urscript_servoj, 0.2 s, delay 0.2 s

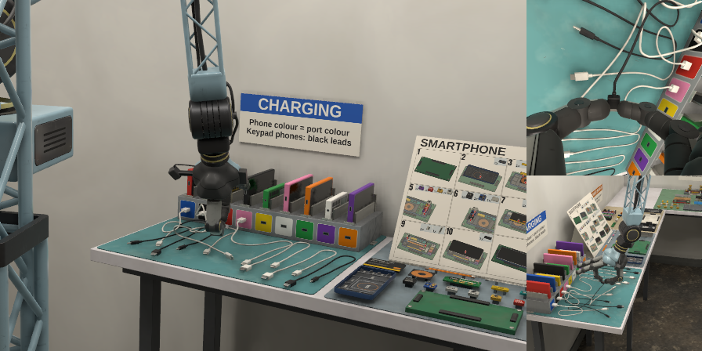R joints 30 49 -2 122 -43 -18 15, 623 -289 62, 43 -4 -90, 90 -4 43, 8, tips 0 -18 158, 30 126 155, 0 14 161, -30 127 155. Torso joints 644. Camera -938 -542 495, 97 10 -20, 12 -99 5
servoj([0.5289, 0.8506, -0.0344, 2.1233, -0.7429, -0.3216, 0.2690])
rq_move(242)
set_thumb([0.000, -0.018, 0.158])
set_index([0.030, 0.126, 0.155])
set_middle([0.000, 0.014, 0.161])
set_ring([-0.030, 0.127, 0.155])
set_torso([0.644])

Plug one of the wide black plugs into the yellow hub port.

servoj([0.5682, 0.8340, 0.0678, 2.0975, -0.5639, -0.0911, 0.5199])
rq_move(255)
set_thumb([0.000, -0.007, 0.152])
set_middle([0.000, -0.003, 0.151])
